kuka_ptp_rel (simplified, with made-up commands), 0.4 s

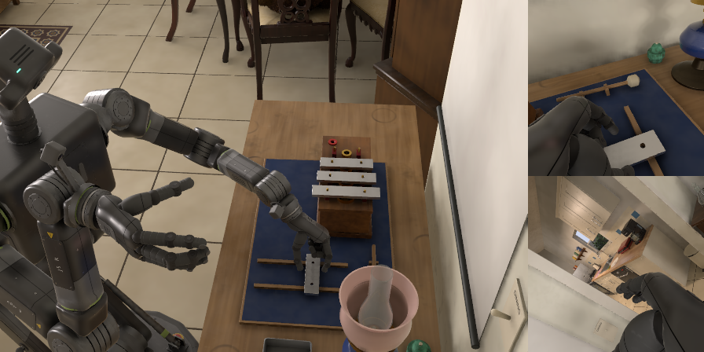R joints 75 6 -10 114 8 -97 106, 543 -138 629, 74 67 2, 67 -74 -8, 96, tips 15 -12 123, 21 106 124, 4 106 125, -13 107 122, -28 104 102. L joints 23 39 -22 99 33 -59 58, 547 264 54, 19 -43 -88, -92 -39 0, 28, tips 15 -17 124, 15 -77 126, 6 -43 74, -10 -41 66, -21 -39 60. Torso joints 301. Base. Camera 932 -575 1233, -38 62 -68, 87 48 -5

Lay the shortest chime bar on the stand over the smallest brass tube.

L: PTP_REL {A1 -1.17, A2 -0.76, A3 -0.36, A4 -1.57, A5 -1.33, A6 2.42, A7 -0.50}
L: GRIP(28.7)
